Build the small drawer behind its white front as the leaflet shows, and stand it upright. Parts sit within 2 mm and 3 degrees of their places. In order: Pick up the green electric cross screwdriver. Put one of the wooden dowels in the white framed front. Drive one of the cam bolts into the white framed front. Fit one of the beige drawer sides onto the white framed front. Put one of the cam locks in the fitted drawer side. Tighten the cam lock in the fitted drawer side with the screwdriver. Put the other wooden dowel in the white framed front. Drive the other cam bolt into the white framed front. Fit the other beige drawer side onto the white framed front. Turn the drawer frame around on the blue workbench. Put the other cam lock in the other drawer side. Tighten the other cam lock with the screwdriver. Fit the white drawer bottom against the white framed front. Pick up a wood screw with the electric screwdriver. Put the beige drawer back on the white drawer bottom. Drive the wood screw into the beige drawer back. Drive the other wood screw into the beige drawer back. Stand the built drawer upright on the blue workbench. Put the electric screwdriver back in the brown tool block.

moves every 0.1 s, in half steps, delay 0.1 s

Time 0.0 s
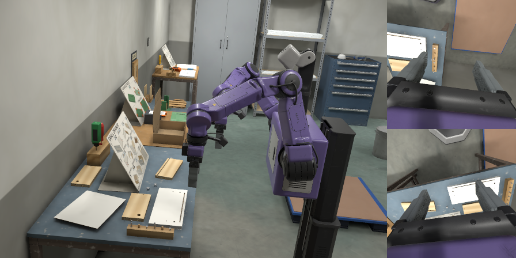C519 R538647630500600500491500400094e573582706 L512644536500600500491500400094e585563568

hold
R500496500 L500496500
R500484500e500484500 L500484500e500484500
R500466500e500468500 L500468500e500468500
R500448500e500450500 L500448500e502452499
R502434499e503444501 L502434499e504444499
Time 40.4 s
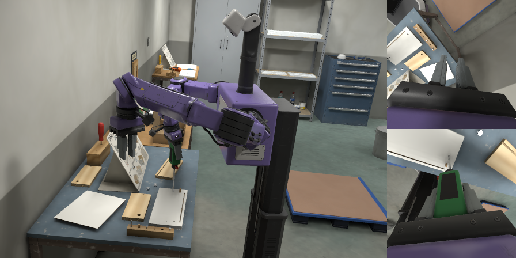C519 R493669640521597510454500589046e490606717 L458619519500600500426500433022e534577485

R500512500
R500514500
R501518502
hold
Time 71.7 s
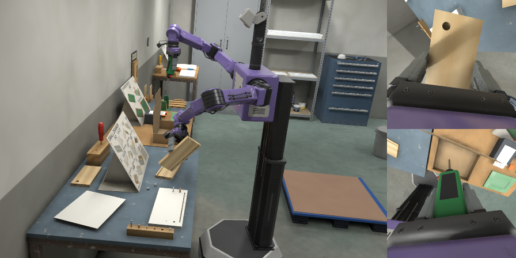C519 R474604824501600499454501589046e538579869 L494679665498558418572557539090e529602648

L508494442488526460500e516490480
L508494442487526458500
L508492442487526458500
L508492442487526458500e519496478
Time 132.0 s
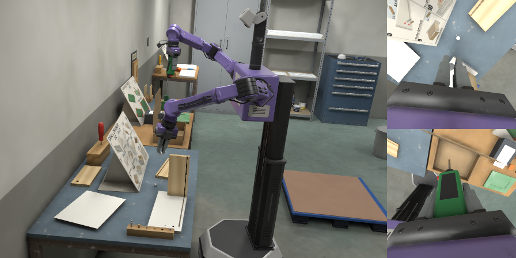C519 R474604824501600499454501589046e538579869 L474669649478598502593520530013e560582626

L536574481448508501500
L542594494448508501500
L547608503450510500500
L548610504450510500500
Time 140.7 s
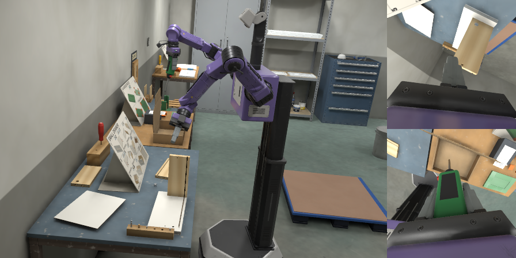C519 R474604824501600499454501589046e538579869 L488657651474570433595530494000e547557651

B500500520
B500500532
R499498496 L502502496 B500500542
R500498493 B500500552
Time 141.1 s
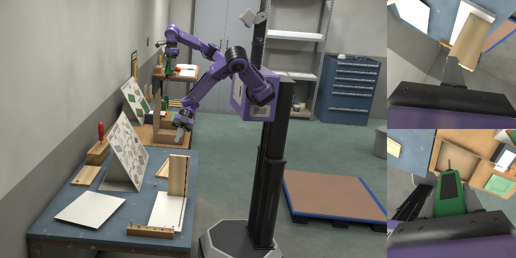C519 R471605819501600499450502587046e533579866 L492657647477570432595530498000e551557649

L505500497 B500500561
B500500568
R501496497 B500500574
B500500580
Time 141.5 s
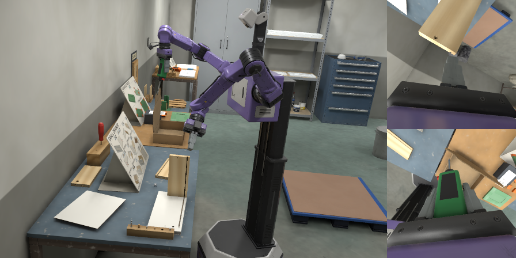C519 R462605796501600499437501578046e516579854 L511657630488570429594530513000e569557642

B500500585
L503500498 B500500588
L503500498 B500500589
B500500589
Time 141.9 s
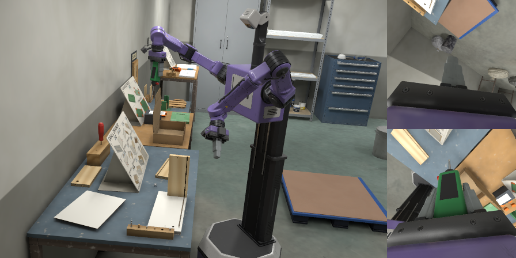C519 R455605764502600499421502561046e495579831 L541657613504570429589530534000e595557638

B500500587
B500500584
B500500579
B500500574
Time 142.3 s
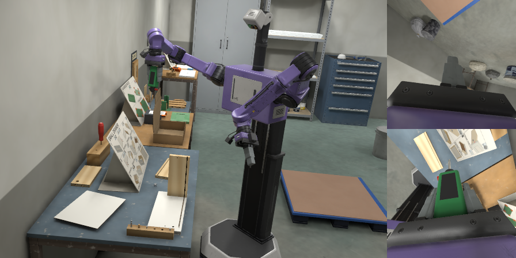C519 R457604729502600500409501541046e479579804 L576657603521570432578530554000e623557640

B500500567
L498498501 B500500559
B500500549
R501498504 B500500540
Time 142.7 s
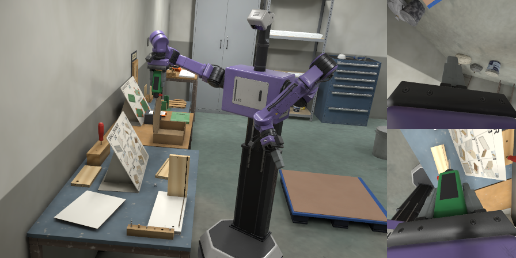C519 R464604702501600500403501523046e472579780 L605657601533570437567530568000e643557646

B500500529
L498500501 B500500519
hold
R498498504 L497500502
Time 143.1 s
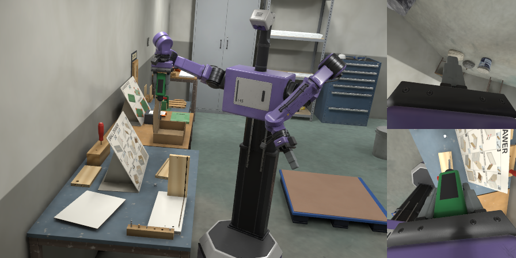C519 R469604690501600500401501514046e470579769 L618657602539570440560530574000e653557650

B502500499
B504500499
B506500499
B507500499
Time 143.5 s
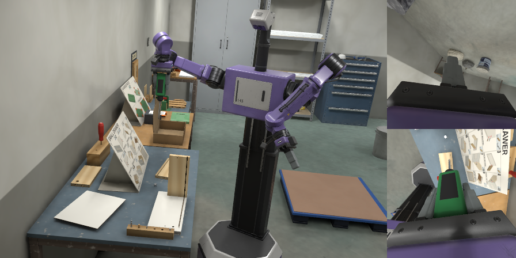C519 R469604690501600500401501514046e469579768 L618657602539570440560530574000e652557649

B508500500
B509500500
B510500500
B510500500
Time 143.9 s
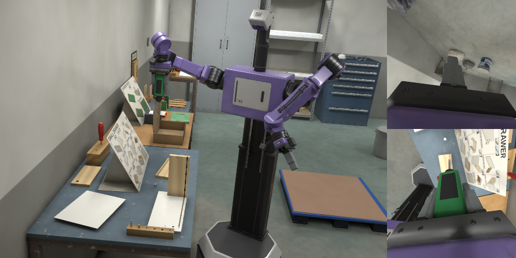C519 R467605687501600500401501514046e468579766 L616657599539570440560530574000e651557647

B511500500
B511500500
B512500500
B511500500
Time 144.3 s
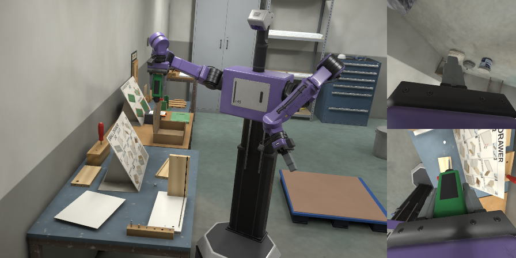C519 R465605684501600500401501514046e466579762 L614657595539570440560530574000e648557643

B511500500
B510500500
B510500500
B509500500
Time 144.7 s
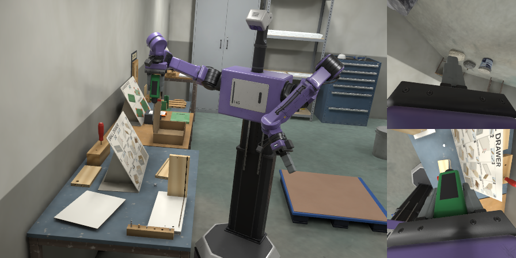C519 R463605680501600500401501514046e464579758 L612657591539570440560530574000e646557639

B508500500
B506500500
B505500500
hold
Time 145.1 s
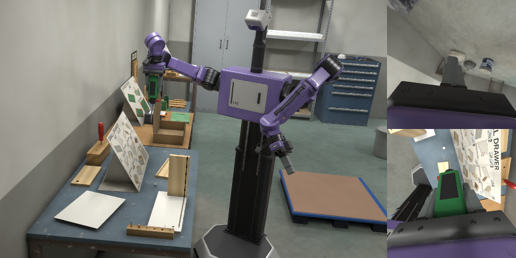C519 R461605677502600500401501514046e462579755 L610657588539570440560530574000e645557637

B502500500
hold
hold
hold
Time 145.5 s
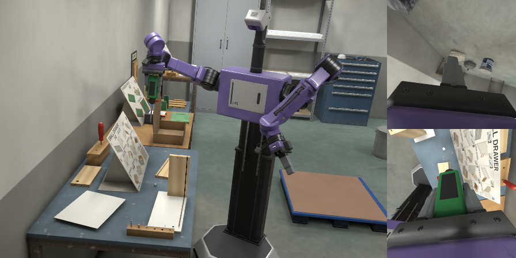C519 R461605676501600500401501514046e461579755 L610657588539570440560530574000e644557636

hold
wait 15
B502500499
B504500499
hold
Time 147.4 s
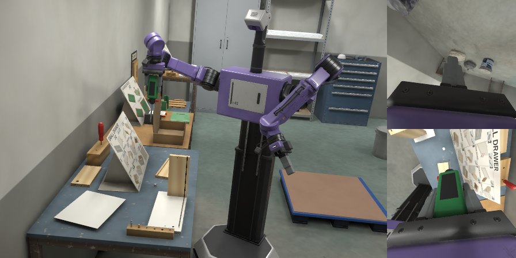C519 R461605676501600500401501514046e461579755 L610657588539570440560530574000e644557636

hold
hold
hold
hold
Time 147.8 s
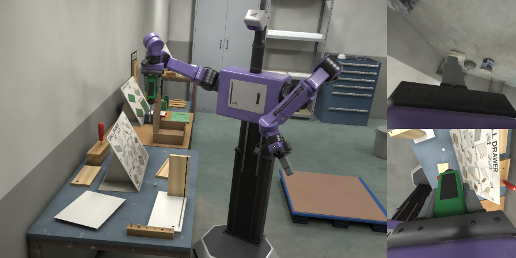C519 R460605675502600500401502514046e461579754 L609657587539570440560530574000e643557635

hold
hold
hold
hold
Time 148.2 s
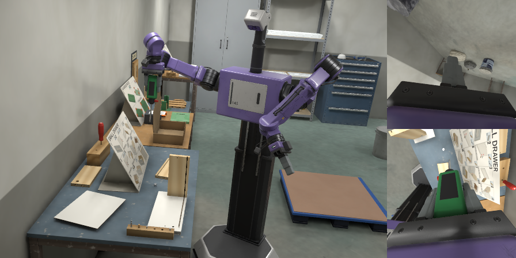C519 R460605676501600500401501514046e461579754 L609657587539570440560530574000e644557635

hold
hold
hold
hold
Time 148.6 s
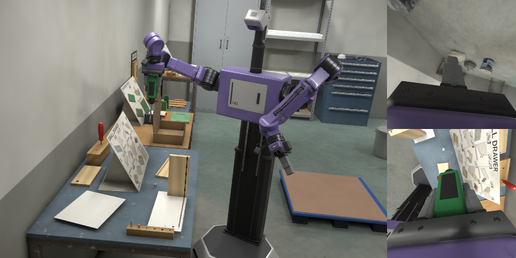C519 R460605676501600500401501514046e461579754 L609657587539570440560530574000e644557635

hold
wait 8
B498500500
B488500500
B472500500
